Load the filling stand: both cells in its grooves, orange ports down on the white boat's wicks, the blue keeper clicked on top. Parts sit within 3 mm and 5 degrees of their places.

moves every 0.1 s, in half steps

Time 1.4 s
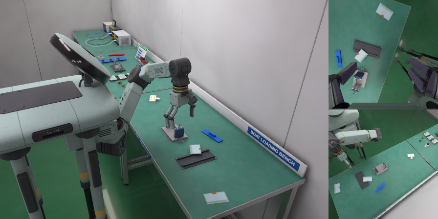C529 R520646492507600496424502435120e470625561

hold
B500502500
B499508500
B497515500
B495522500
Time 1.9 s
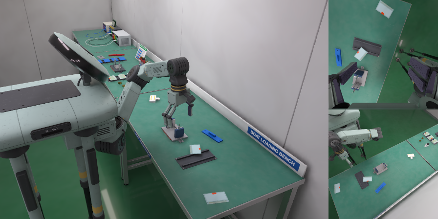C529 R519647494507600496424502435120e468625564

B494529500
B494533500
B494537500
B493538500
B493538500
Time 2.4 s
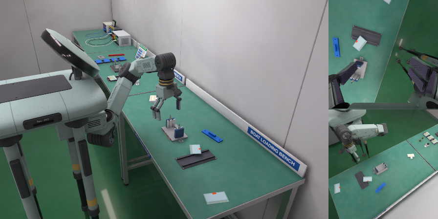C529 R505646510507600496424502435120e455625578

B493537500
B494534500
B494530500
B495524500
B497518500
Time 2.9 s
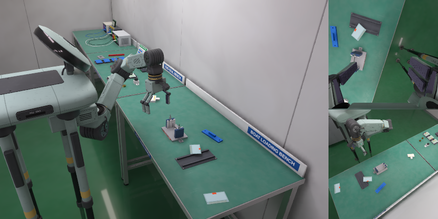C529 R494646522507600495424502435120e443625591

B498511500
hold
hold
hold
hold
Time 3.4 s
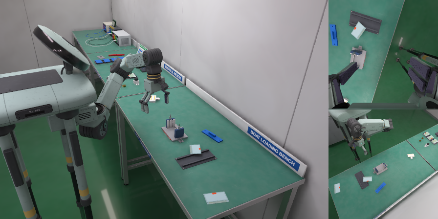C529 R492646524507600496424502435120e442625593

hold
hold
R501504511499492498460
R499508527500480496460
R500512551499462494460
R501518572498446490460
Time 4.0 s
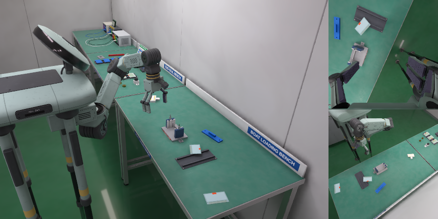C529 R492648528509600496432504427114e435625596

R501526597498428486460
R501530616499414483460
R500532623497408484460
R501532621497410484460e409516507
R501534625497408484500e433532513
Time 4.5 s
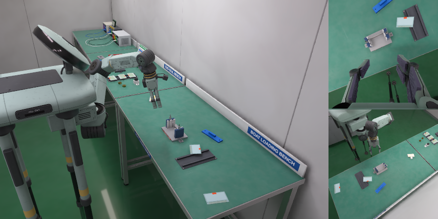C529 R493656561524597507510505401065e408630602

R500534622495412485500e445530510
R499538624491408486500e442514498
R498536623491410486500e459520502
R500538622489412485500e476534511
R503540620487412486500e482526508
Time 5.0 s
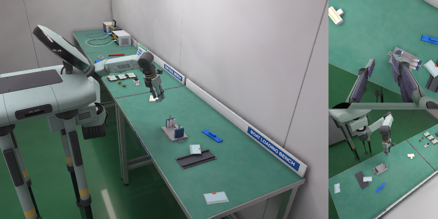C529 R493666594524595520581491443044e395638604

R501540621485412487500e486514502
R500540617484414485500
R500542617482414484500
R500544619478414486500
R502544618476414487500
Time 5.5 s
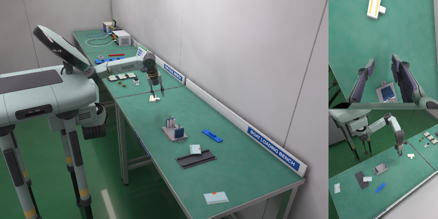C529 R493678627519596520594476525044e394642606

R503546616474416488500
R503546616472416487500
R501548616470414488500
R502544607471418489500
R504540598474426492500
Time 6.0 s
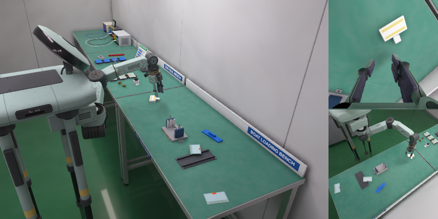C529 R493690658518598507544486589044e405650610

R505534582477440493500
R505528562482454495500
R503518540489468496500
R507510523495480498500
R507504510497492499500
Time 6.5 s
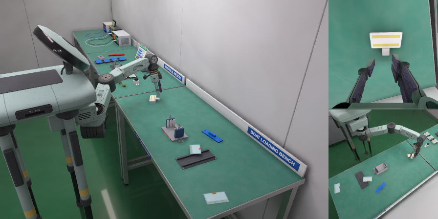C529 R493697674520598499505500600044e417655612

hold
hold
hold
hold
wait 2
R497508504
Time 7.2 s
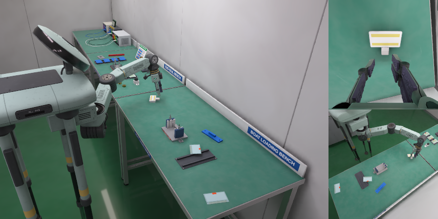C529 R493697674521598499505500600044e418655612

R494518507
R497526508
R500530504
R504532503
R505532502
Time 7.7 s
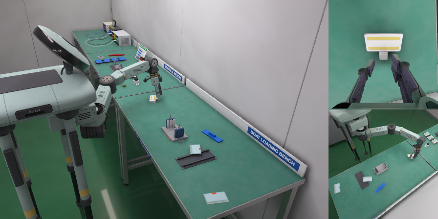C529 R493704675521598499505500600044e417658613

R504524500
R504518498500500500466
R502510499
hold
hold
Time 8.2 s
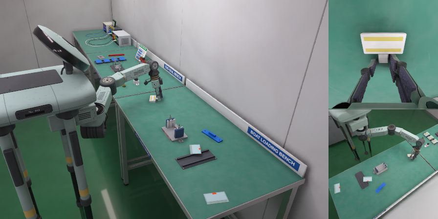C529 R494708675521598499505500600031e417660613

hold
hold
hold
hold
R500498500
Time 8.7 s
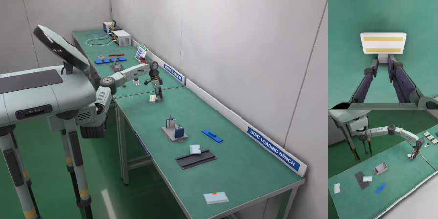C529 R494708675521598499505500600023e417660613

R500492500
R500482500
R500472500
R500466500
R500472500
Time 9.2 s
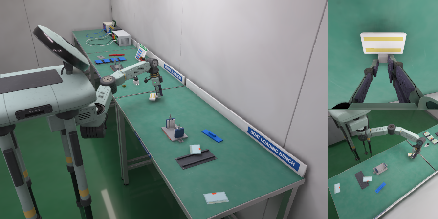C529 R494703675521598499505500600023e418658613

R500480500
hold
hold
hold
R504498489500504500500
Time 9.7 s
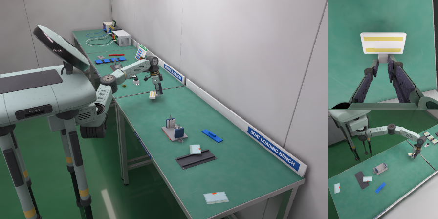C529 R494701675521598499505500600023e419657612

R508498474500510500500
R514496454501522502500
R521496433501532502500
R530494409500542500500
R537492390498550501500
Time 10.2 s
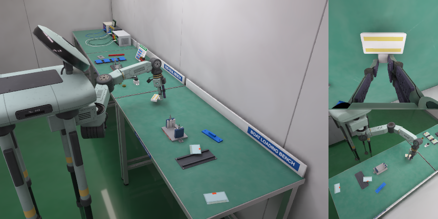C529 R500700657520598494533499594023e414656612

R536492384499552503500
R537494381499554503500
R535492382501556502500
R534492378502558504500
R529494378503558505500
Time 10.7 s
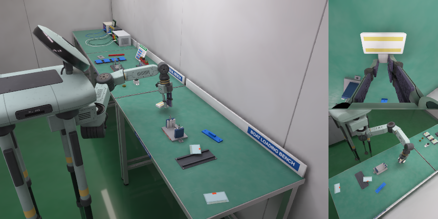C529 R509698625512599488576499566023e414654612

R521494380504560505500
R493496382506564504500
R460500391506564504500
R427502406505562502500e450508501
R408504422507558501500e434512500
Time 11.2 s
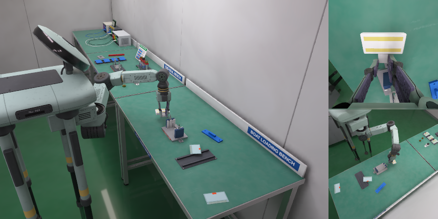C529 R499698595503600491599498512023e411653611

R402504427507558501500e426512497
R411506423509562500500e438512496
R436512406513574499500e471510498
R467514396516582497500e513510505
R504514399516580492500
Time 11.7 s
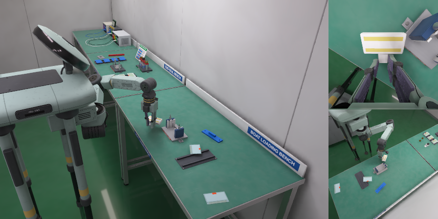C529 R482701571504600503585498447023e400655611

R531514410514572491500
R539510429510556493500
R538508445508542494500
R528504465504526494500
R517502479502516495500
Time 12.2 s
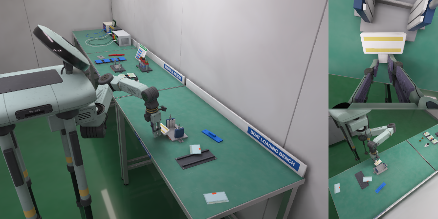C529 R491704555511599508556500417023e418655612

R508500489501508497500
hold
hold
hold
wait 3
R502500504496500506500
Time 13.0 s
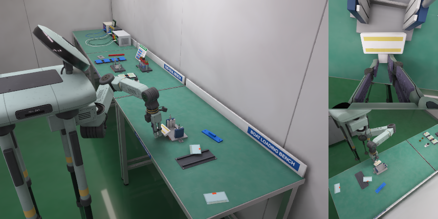C529 R492704554512599508554500416023e420655612

R504502505493500512500
R506502504490500516500
R505502502490502516500
R505500502490502516500
R506500504491500513500
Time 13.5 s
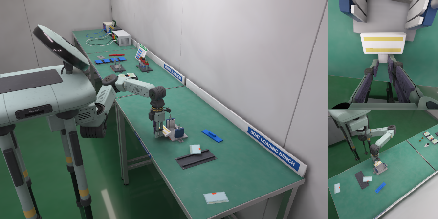C529 R493704555498600498553500415023e424656612

R506502504491500513500
R506502504490500516500e518494496
R506500504490500516500e514474491
R506500504491500513500
R509500505494500507500
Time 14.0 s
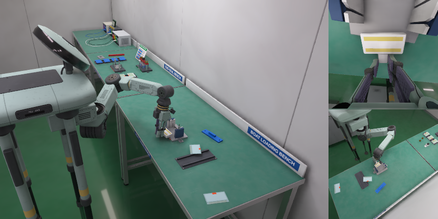C529 R495705556484598489553499415023e428654611

R513500505
R512498503500502500500
R512498501502506499500
R509500505502510499500
R506500508500514500500
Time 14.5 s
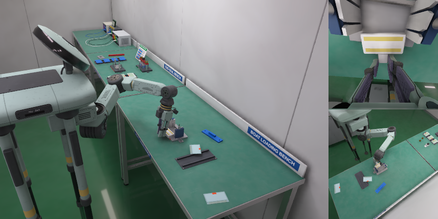C529 R498705557482598489550500413023e432655610

R507500510500514500500e504494498
R510500511500514500500e503486496
R512498512499510498500e502482495
R515498513e503478492
R523498516502502499500
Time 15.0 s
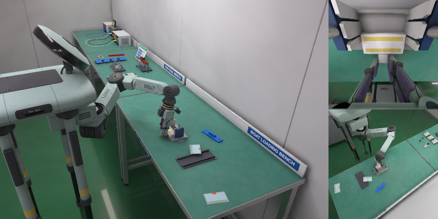C529 R500705561481598490541499409023e433651609

R529500515
R528500513
R520502510
R511502506
R509502505
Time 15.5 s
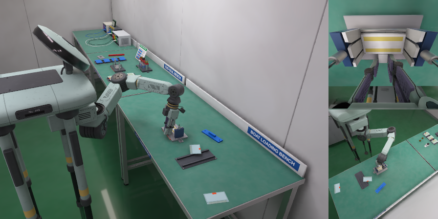C529 R506705563481598491541500409023e437651608

hold
hold
R501502502500500500512
R500498500
R494490496
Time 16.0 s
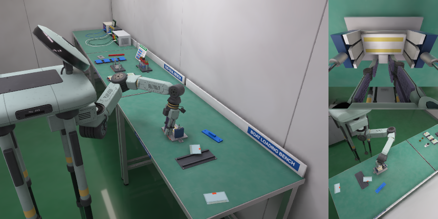C529 R507705564481598491541500409031e437651608

R488476493500500500486
R478456490
R474432488
R483406492
R494386496
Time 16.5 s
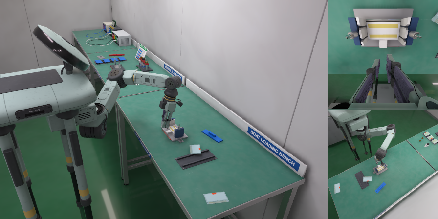C529 R502690562481598491541500409017e434643606

R506384493500494496500
R518390487503486488500
R537424476511472471500e496462482
R557460462515456457500e504490494
R573486453514442454500e523508498
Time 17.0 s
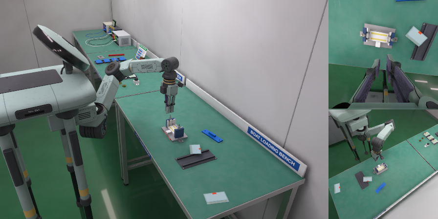C529 R510666556503600497559495419017e433633601

R586496442507432459500e551510491
R595498434497424475500e590510476
R602500426486418493500e617502452
R600504427482418513500e636504427
R591514431484424527500e634504413
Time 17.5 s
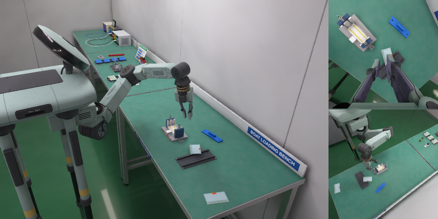C529 R535666538516599503596485478017e459634591

R566554447489444527500e596518435
R538594469493464519500e557536471
R519612489498482510500e529552504
R507610497499494503500e511548519
R500590500
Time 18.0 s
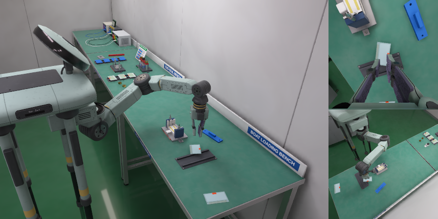C529 R545688530500600501600500508017e474643583

R498572501
R500548500
R500526500
R498512501
R500504500
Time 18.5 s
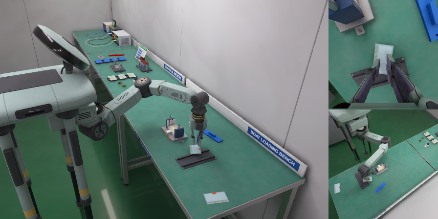C529 R544700530500600500600500508017e474648586

hold
hold
hold
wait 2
R499510503500510500500
R498520505500518500500
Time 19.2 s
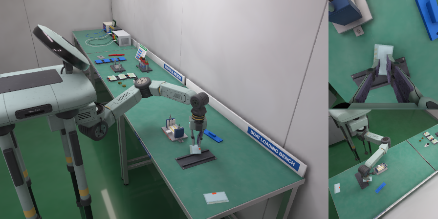C529 R545701530500600500600500505017e474649586

R497526508500518500500
R498524505500512500500
R499520503500506500500
R498516501
R488510499
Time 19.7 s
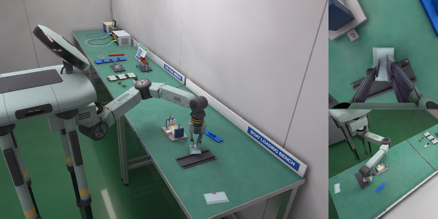C529 R544707531500600500600500496017e474652588

R477506498
R469506495
R462506494
R457506494
R457506494
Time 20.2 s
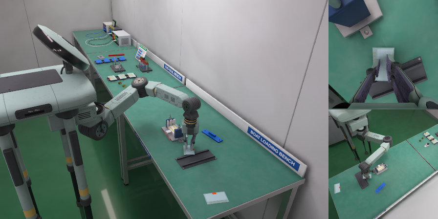C529 R536707530501600500600499496017e469651592

R459506493
R459506493e484506514
R458506495e483508515
R458508495e482502513
R460506494
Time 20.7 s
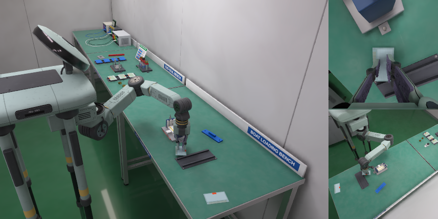C529 R525707528501600500600499496017e464651596

R464508493
R471512496
R479516497
R478510495
R466506494
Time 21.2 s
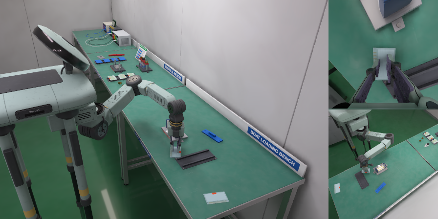C529 R517709527501600500600499496017e460651598

R460506494
R460508494
R467508496
R474508497
R483510497
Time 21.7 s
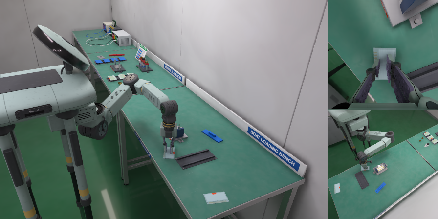C529 R508709526501600500600499496016e456650600

hold
hold
R500506500
hold
hold
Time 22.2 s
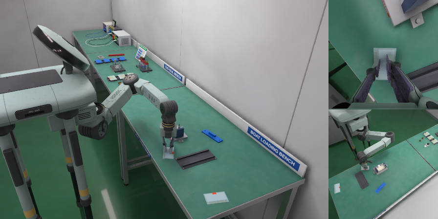C529 R508709526501600500600499496016e456650600

R493506503499512503500
R483506510499524503500
R469506519500544500500
R457506527500564500500e465534525
R446506532500578500500e454542530
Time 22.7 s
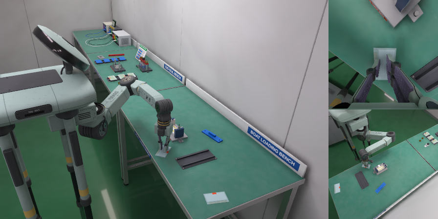C529 R500709530500600500591499458016e451654604

R444506535501584502500e450542530
R445506534501584502500e449546528
R447506529501576502500e451538523
R452506520501558502500e452510516
R460506510501540502500e458484509
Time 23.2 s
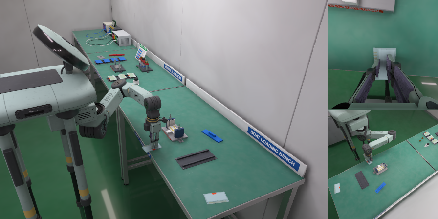C529 R487709537501600500547500412016e437662611

R471506500501520502500e477484502
R479506497
R488506497
R495504498
R499496498
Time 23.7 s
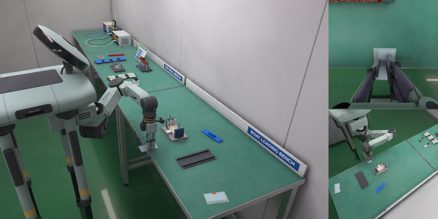C529 R483709537500600500542500409016e433660611

R498484501497500499500
R495470504487500495500
R489464510473500489500
R482478513460502481500
R475494518449502475508
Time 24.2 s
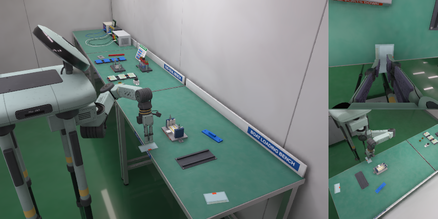C529 R480703539511597477539474412017e419670614

R472502520442500474500
R472506520440500475500e371688450
R474512519443502473500
R472516520444500475500
R475516518450500479500
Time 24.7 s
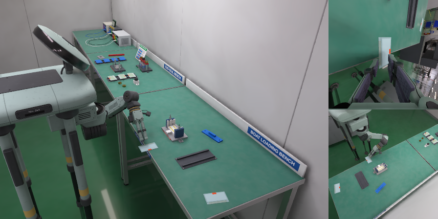C529 R472706545531564430527424441025e385719598

R481514516458500482500
R485510511472500487500
R490506507484500494500
R495504504495502498500
hold
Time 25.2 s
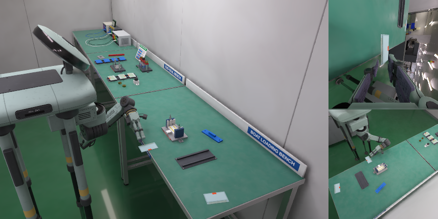C529 R469708547536547419518412457025e380737582

R502500499500500500500
hold
hold
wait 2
R502504495
R503510488501500502500
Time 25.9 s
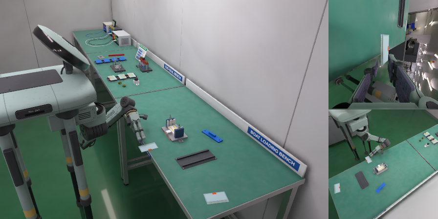C529 R470708546536547419519412457025e380737581

R506514480
R508518474
R509516476
R508512479
R508510483
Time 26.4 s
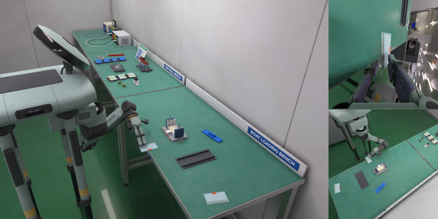C529 R472712540536547419519412457025e381740579

R506506489
R502504495
R499500498500500500475
R501492497
R503482496
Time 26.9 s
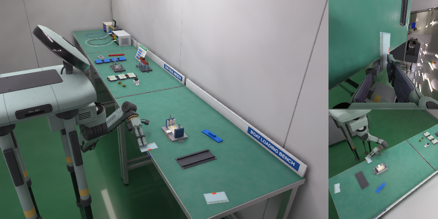C529 R473712538536547419519412457015e382741579

R503476496
R502472495
R502466495
R501460497
R500466500
